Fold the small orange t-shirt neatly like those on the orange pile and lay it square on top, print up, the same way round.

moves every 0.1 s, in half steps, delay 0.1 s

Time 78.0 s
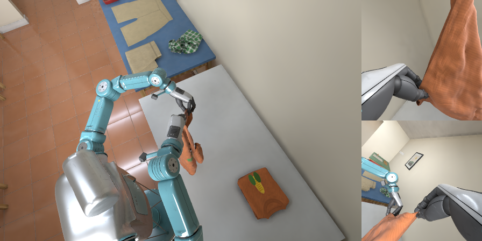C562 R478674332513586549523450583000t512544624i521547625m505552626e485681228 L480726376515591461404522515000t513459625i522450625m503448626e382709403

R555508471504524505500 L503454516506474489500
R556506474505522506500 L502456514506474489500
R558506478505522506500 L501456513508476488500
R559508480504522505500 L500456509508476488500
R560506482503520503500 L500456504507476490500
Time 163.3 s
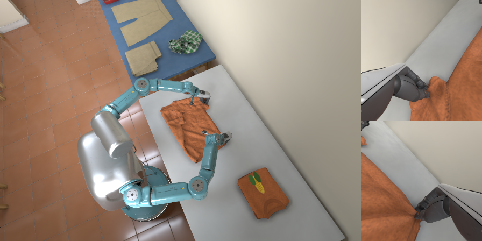C562 R529824375501600501585499552000t514540625i522549625m507552626e487765292 L502824449500600500402500478000t516460625i522448626m503452626e407761444

R494484496502500495500 L488460492500488496500
R494486496502498495500 L486460489502488495500
R493486494503498497500 L482462489502490495500
R491486495503500497500 L476464485500490496500
R490486493503500497500 L472466482500488496500e475466513
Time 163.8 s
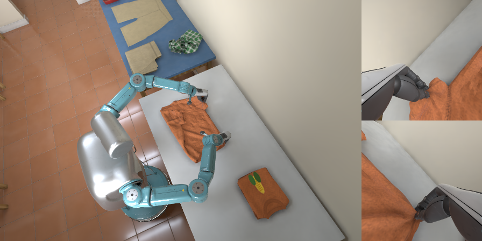C562 R528820374505600503585494553000t514540625i522549625m507552626e488763288 L498814446505600502405506468000t516460625i522448626m503452626e401754448

R488490492503500497500 L469470481503488497500
R488492492503500497500 L469474479503490497500
R488492492502500495500 L468478477502490495500
R487492491502498495500 L465482476500490496500
R486494489503498497500 L463482477501490497500
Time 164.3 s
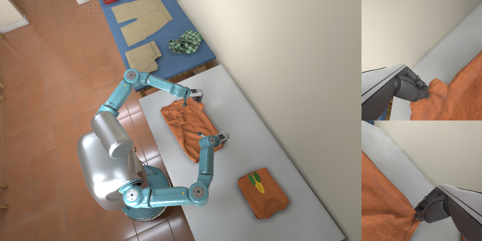C562 R525817372509599505584490552000t514540625i522549625m507552626e488762284 L490806441510599504409510459000t516460625i522448626m503452626e395747452

R487496491503500497500 L462486475503490497500
R485496491503500497500 L462488475503490497500
R485498491503500497500 L462492475501490497500e485486505
R485500491503500497500 L462498473501490497500e488488503
R484500490503500497500 L462502473503490497500e492492501
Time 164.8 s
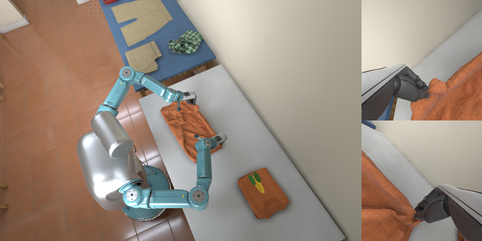C562 R521816369513599508584485553000t514540625i522549625m507552626e488762280 L480803435513599507414515451000t516460625i522448626m503452626e389744454

R484502490503498497500 L462506473503490497500
R485502491503498497500 L462508473503490497500
R487504491502500495500 L462512475503490497500
R487504491 L463514477503488497500
R487506491503500497500 L463516477503488497500
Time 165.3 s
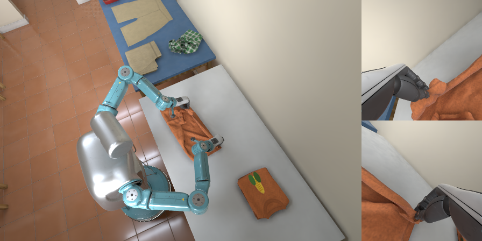C562 R518816367516598511583480553000t514540625i522549625m507552626e487763276 L470804428516598511420519444000t515460625i522448626m503452626e387744455

R488506492503498497500 L467518475503490497500
R488508492503498497500 L470522478504490498500e518506492
R488510492502500495500 L471526480504488498500e522506490
R489510494502500495500 L475528483503488497500e522510490
R491508495503500497500 L477530484503490497500
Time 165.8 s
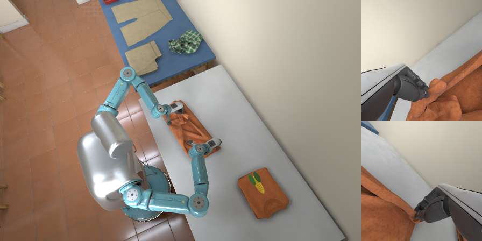C562 R514818365520597513581476553000t514540625i522549625m507552626e487765273 L462809422518597515427524436000t515460625i522448626m503452626e391746454

R493510494503500497500 L483526488504492498500
R496510495 L488520492502494499500
L494510496
L497504497500498500500
hold
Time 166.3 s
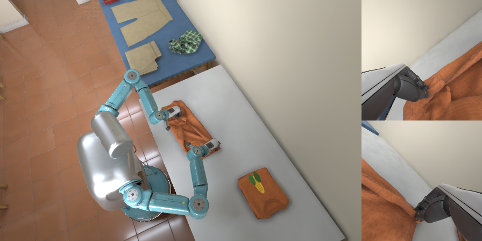C562 R513820364523596515581473552000t514540625i522549625m507552626e487767271 L458815420519596518432526432000t515460625i522448626m503452626e395749452

hold
hold
R500502500 L500502500
R502504499498500501500 L500506500
R502506499497500503500 L497510499
R500506500498498505500 L497512497499498503500
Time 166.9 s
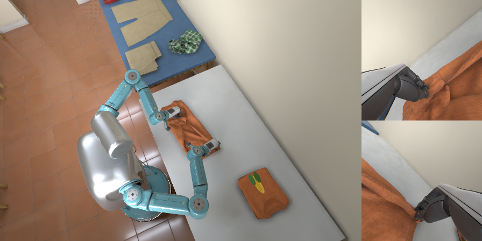C562 R513821364522597514581474553000t514540625i522549625m507552626e487767272 L457816420519596518432526432000t515460625i522448626m503452626e395750452

R499508498498498505500 L496514495
R501508497497500503500 L497514497498496501500
R502506499497500503500 L497512497
R500504500 L499508498
R500502500
